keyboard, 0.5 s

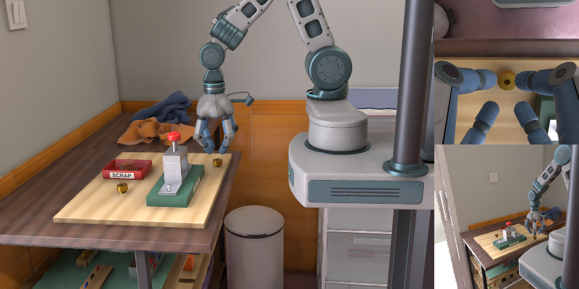R -19 428 1274, 0 100 -1, -81 0 -59, 36, tips 0 -29 157, 26 0 156, 0 26 156, -26 0 156. Base. Camera 502, -1 31 95, 100 4 0

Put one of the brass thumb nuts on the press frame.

> f22 z6
